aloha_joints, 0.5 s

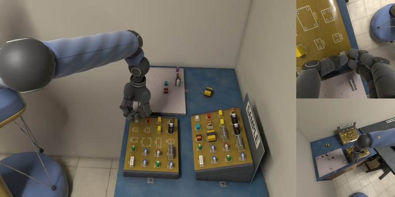R joints 18 123 -29 126 -64 25 10, 410 -643 46, -2 8 -100, -30 95 8, 1, tips 0 -7 170, 15 17 178, -15 17 178. Torso joints 548. Base. Camera -195 -1270 928, 55 50 -67, 68 -73 0
[0.314, 2.144, -0.507, 2.193, -1.120, 0.431, 0.171, 0.01, 0.000, -0.007, 0.170, 0.015, 0.017, 0.178, -0.015, 0.017, 0.178, 0.548, 0.000, 0.000, 0.000]

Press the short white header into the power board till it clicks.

[0.329, 2.170, -0.470, 2.222, -1.140, 0.475, 0.199, 0.20, 0.000, -0.032, 0.181, 0.015, 0.016, 0.178, -0.015, 0.017, 0.178, 0.547, 0.000, 0.000, 0.000]
